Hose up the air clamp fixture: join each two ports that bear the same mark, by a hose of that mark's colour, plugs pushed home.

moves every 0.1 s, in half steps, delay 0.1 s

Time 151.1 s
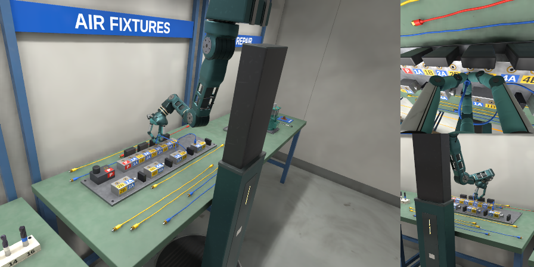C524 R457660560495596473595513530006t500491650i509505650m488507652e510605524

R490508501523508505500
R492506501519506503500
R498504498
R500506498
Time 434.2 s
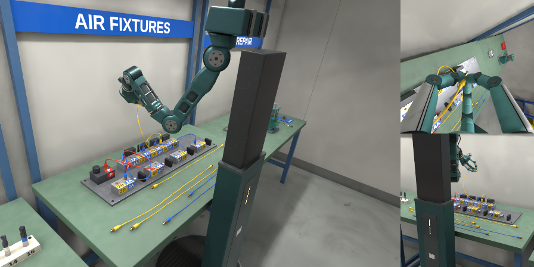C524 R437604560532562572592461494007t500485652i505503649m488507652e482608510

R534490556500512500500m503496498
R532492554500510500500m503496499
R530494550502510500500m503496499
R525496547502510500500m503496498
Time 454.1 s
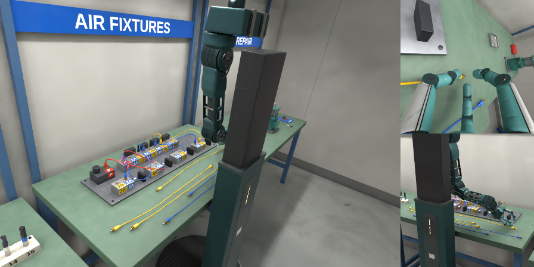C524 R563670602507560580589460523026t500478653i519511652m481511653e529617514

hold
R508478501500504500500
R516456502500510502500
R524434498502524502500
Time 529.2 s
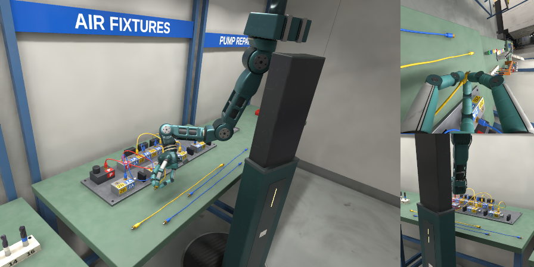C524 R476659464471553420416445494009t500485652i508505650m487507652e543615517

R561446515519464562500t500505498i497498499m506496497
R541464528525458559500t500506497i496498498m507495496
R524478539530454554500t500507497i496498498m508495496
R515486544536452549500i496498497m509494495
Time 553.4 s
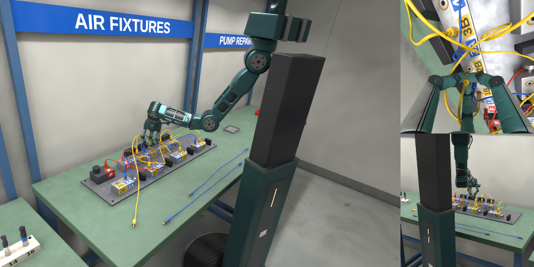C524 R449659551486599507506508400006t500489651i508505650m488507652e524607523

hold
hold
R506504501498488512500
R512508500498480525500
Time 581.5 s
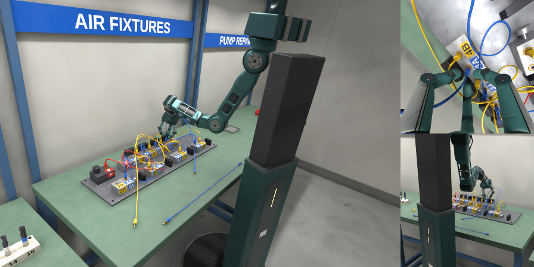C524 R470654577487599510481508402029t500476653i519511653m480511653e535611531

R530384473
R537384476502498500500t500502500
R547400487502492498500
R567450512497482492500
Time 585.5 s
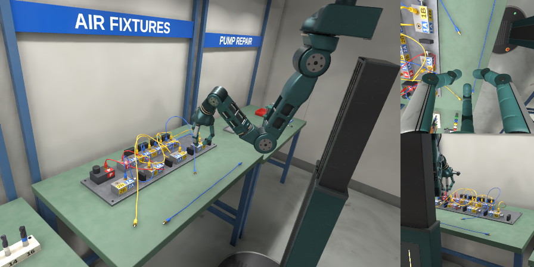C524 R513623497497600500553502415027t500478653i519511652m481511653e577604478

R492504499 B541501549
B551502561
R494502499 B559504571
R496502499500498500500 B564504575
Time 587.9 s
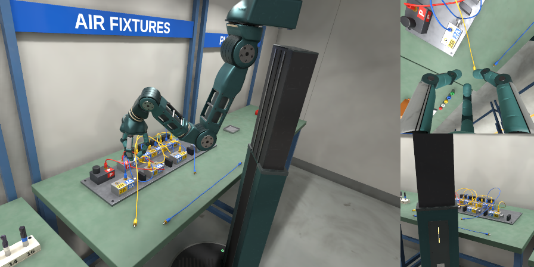C524 R450624455500600491582495443027t500478653i519511652m481511653e514604469

R511554466455554482500
R515560463452558479500
R515560461454560476500
R515558461456562474500
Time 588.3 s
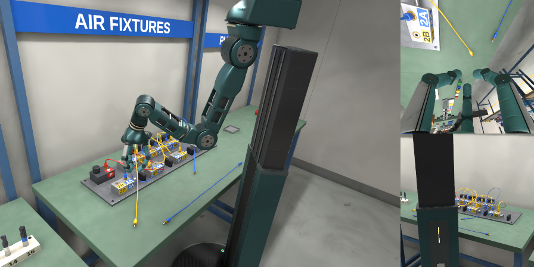C524 R452635447504591459552464423027t500478653i519511652m481511653e516605472

R514552459457564470500
R517548461461564467500
R517544463464562463500
R519542467466562461500
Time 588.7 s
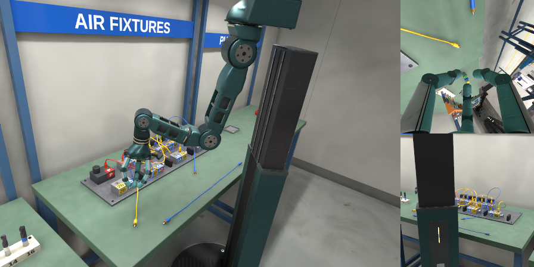C524 R456645438498575434505434425027t500478653i519511652m481511653e520606475

R518540473467562456500
R515540478469560454500
R512542488472556449500
R510544501476550445500
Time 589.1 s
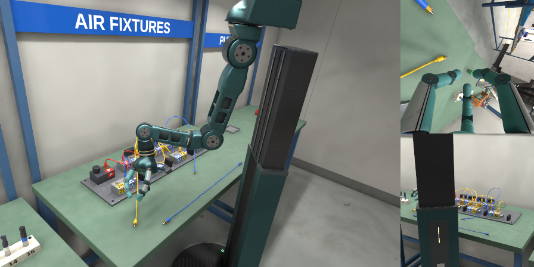C524 R459654432488560421453427451027t500478653i519511652m481511653e523606477

R503550522481542442500
R498558539487532441500
R493556537493518453500
R496552525495508468500
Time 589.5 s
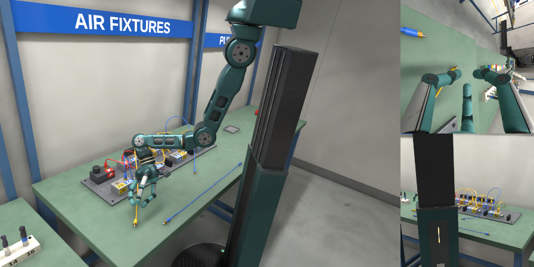C524 R460664437489556418417450477027t500478653i519511652m481511653e517605478

R499542508498504484500
R502532498
R503518493
R503508495502498500500
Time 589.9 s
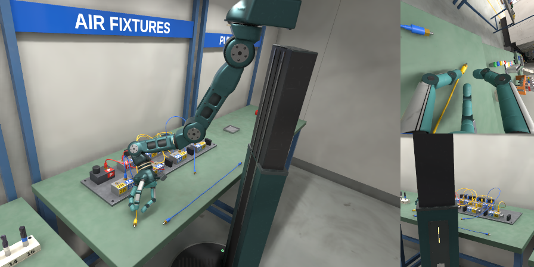C524 R459672438493555417411458480027t500478653i519511652m481511653e506602480

hold
R498502500
hold
hold
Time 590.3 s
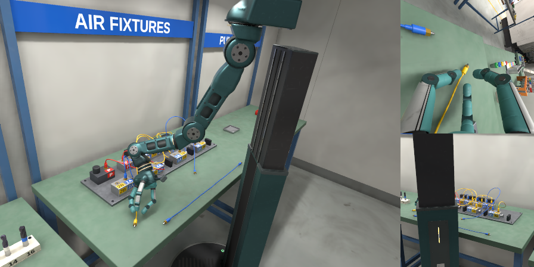C524 R459673438493556417411459479027t500478653i519511652m481511653e505602480

hold
R499510480500504500500
R497520464500508500500
R494524462
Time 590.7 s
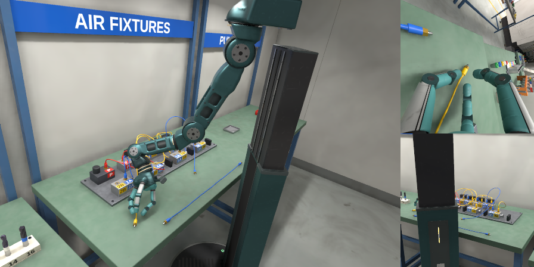C524 R459674435492556417411459481027t500478653i519511652m481511653e505601479

R496522472
R497514482500502500500
R499508492t500503500i498499500m503498500
Rt500505500i496498500m505497500
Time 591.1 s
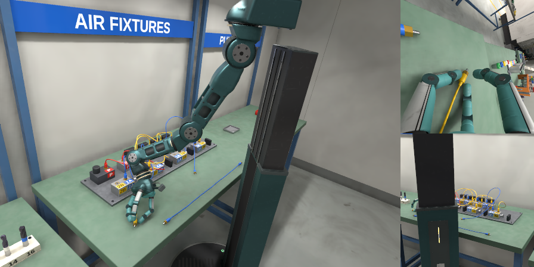C524 R458678430490556418411459483026t500479652i519511652m482511652e502600477

R502506502
Rt500504500i496497500m504497500
R500504502t500503500i496497500
R500504502t500501500i498499499m503498499
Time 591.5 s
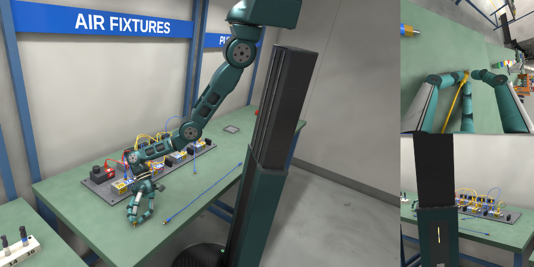C524 R458679430490556418411458483015t500485652i515509653m486508653e502600477

Rt500504498i495497497m507496496
Rt500507496i492495494m510494493
R500502500m510494494
R500500500t500507497i494496497m510494495
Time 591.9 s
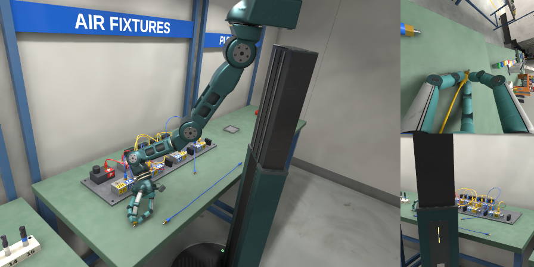C524 R459679430490556417411458483008t500486651i508505649m488507651e501600477

R500494500
R500482500t500505498i502501502m507496497
R500472500t500503499i505503503m503498499
R500466500
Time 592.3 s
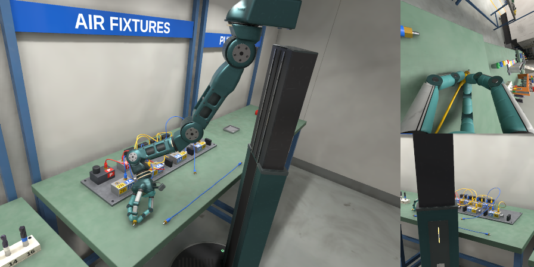C524 R458677430490556418411459483006t500485652i505503648m488507652e503601477

R502464500
R500470500
R500478500
hold
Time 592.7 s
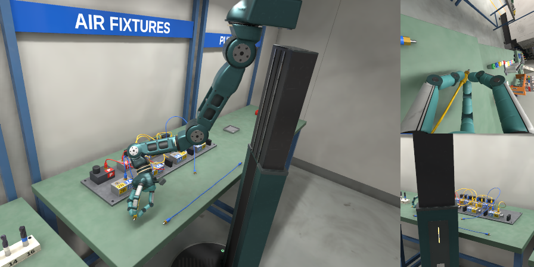C524 R459670430490556418411459483010t500485652i509505650m488507652e508603477

hold
hold
R504484497503494508500
R508468497507486519500
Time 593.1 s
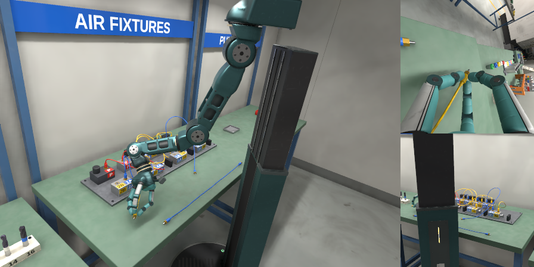C524 R458669430490556418411458483010t500485652i509505650m488507652e509603477

R516462502513474534500
R520466509517464546500
R520470527520454554500
R517474546522446555500
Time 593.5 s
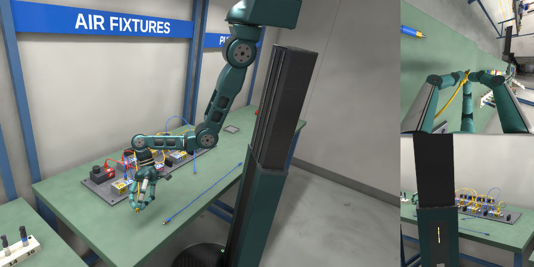C524 R462662431491561422431440461010t500485652i509505650m488507652e518605477

R515472560526442551500t500504498m504497498
R512470571529440546500t500505497i499499499m505496497
R510466579532436540500t500506497i497499499m507495496
R507464588535434535500t500507497i496498498m508495496
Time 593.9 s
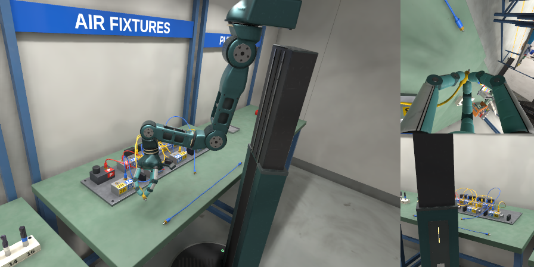C524 R465656445498573432479433429009t500485652i509505650m488507652e527607478

R502462595540434526500i496498498m509494495
R496460600545434518500t500508497i496498498m510494495
R491456604548434507500
R490460609550436497500t500508496m509494495
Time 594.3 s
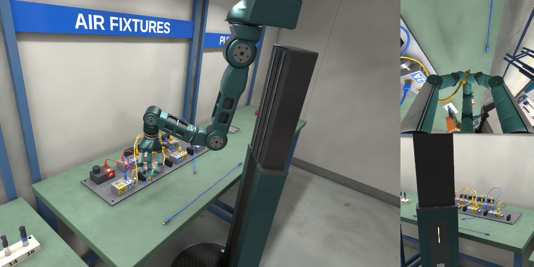C524 R465648466511590458527457414006t500486652i505503647m488507652e528607478

R482484610549446489500m509494495
R475512607547456487500
R478540582535470489500
R485554551521482493500
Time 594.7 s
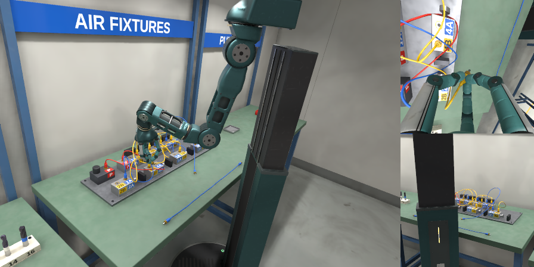C524 R462647489526597496556482419005t500486652i504502647m488507652e521606478

R493552523
R497538507
R500522500500500502500t500506497i502501501m508494496
R500512498t500504499i505503503m504496498
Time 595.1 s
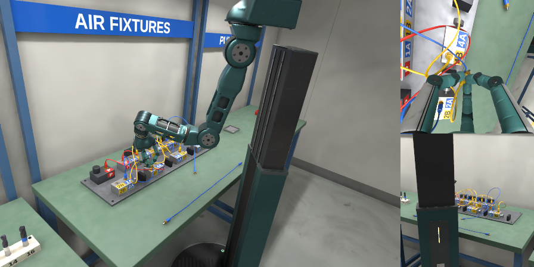C524 R460656494528596503560485421005t500486652i504502647m488507652e520606478

Rt500503498i506503503m503497498
Rm503497498
Rm503497498
Rm503497498
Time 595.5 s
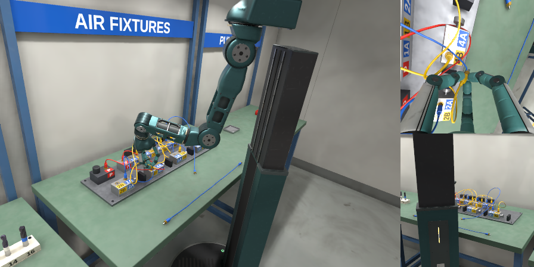C524 R460657494527596504560486421010t500485652i509505650m488507652e521606478

hold
Rt500503499m504497498
hold
hold
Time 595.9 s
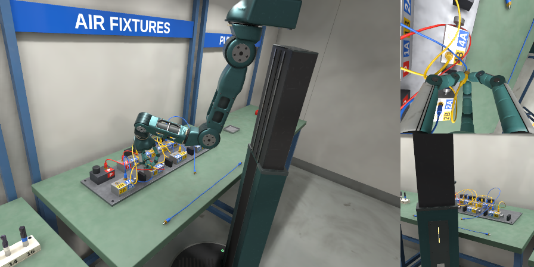C524 R460657494527596504560486421010t500485652i509505650m487507652e521606478

R500514498
R497530496501500504500m503497498
R495538495m503497498
R495536495501500504500m505497498
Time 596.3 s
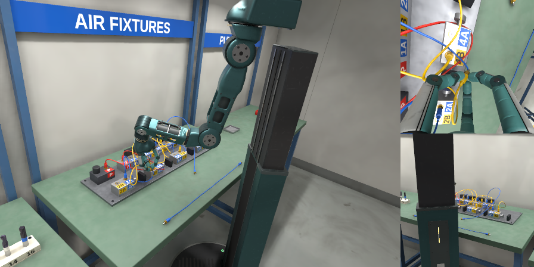C524 R460661493526597504560487421010t500485652i509505650m488507652e521606478

R497530496
R500522500
R500512502
hold
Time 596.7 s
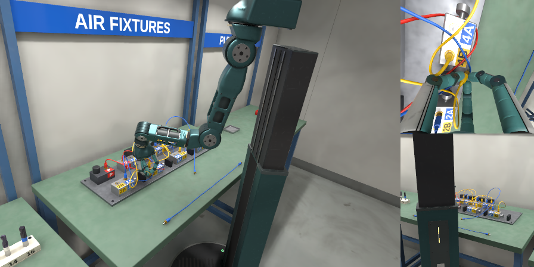C524 R459666493525597504560488421010t500485652i509505650m488507652e522606478

hold
R502500500
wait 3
R498504500t500503499m504498498
R496508499498500502500
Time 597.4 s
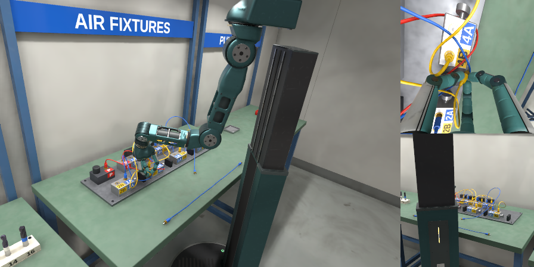C524 R459667493525597504560488421010t500485652i509505650m488507652e522606478

R496508499
R496508499
R494510499
R490510497i501501501
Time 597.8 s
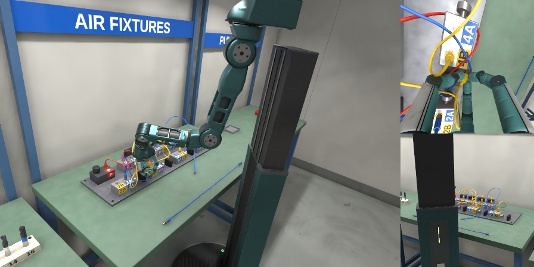C524 R459668493524597504560488421010t500485652i509505650m489507652e522606478

R490510497m502499499
R492508497t500503499
R495504497
R498500498500500500500
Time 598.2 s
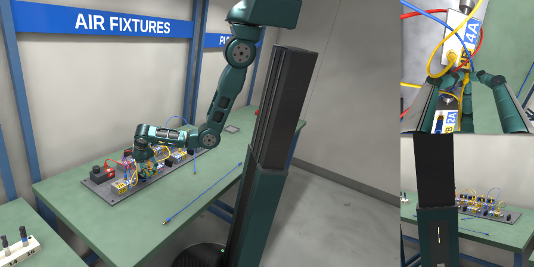C524 R458669493524597503560488421011t500485652i511506651m489506651e521606478

hold
hold
hold
Rt500504498i497498498m504498498
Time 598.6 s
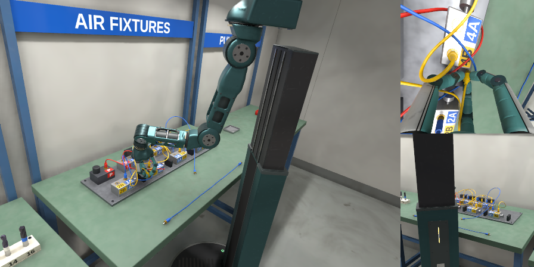C524 R458669492524597503560488421011t500485652i512507652m489506651e520606478

Rt500511495i488493493m512493493
Rt500518490i479488485m522487485
Rt500522487i474485481m526485481
Rt500522487m525485481
